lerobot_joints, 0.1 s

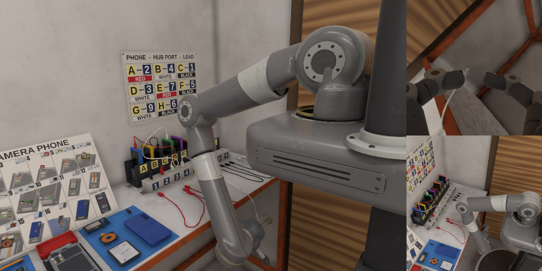R joints -1 104 10 109 100 -107 -75, 330 -160 675, 30 -87 -40, 56 50 -66, 25, tips 0 -25 157, 30 125 157, 0 23 159, -30 124 158. Torso joints 876. Base. Camera -108 535 1267, 68 -68 -27, -72 -70 -4
{"j1.pos": -1.3, "j2.pos": 103.8, "j3.pos": 10.2, "j4.pos": 108.9, "j5.pos": 100.4, "j6.pos": -106.6, "j7.pos": -75.1, "grip.pos": 16, "thumb_x.pos": 0.0, "thumb_y.pos": -25.2, "thumb_z.pos": 157.3, "index_x.pos": 30.3, "index_y.pos": 124.7, "index_z.pos": 156.8, "middle_x.pos": 0.0, "middle_y.pos": 23.0, "middle_z.pos": 159.5, "ring_x.pos": -30.3, "ring_y.pos": 123.6, "ring_z.pos": 158.0, "t1.pos": 876.5, "forward.pos": 0.0, "left.pos": 0.0, "turn_left.pos": 0.0}

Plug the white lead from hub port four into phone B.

{"j1.pos": -0.4, "j2.pos": 101.8, "j3.pos": 7.6, "j4.pos": 116.2, "j5.pos": 90.9, "j6.pos": -105.6, "j7.pos": -70.3, "grip.pos": 18, "thumb_x.pos": 0.0, "thumb_y.pos": -25.9, "thumb_z.pos": 157.7, "index_x.pos": 30.3, "index_y.pos": 124.9, "index_z.pos": 156.7, "middle_x.pos": 0.0, "middle_y.pos": 24.2, "middle_z.pos": 160.0, "ring_x.pos": -30.3, "ring_y.pos": 124.8, "ring_z.pos": 157.3, "t1.pos": 876.6, "forward.pos": -0.1, "left.pos": 0.0, "turn_left.pos": 0.0}
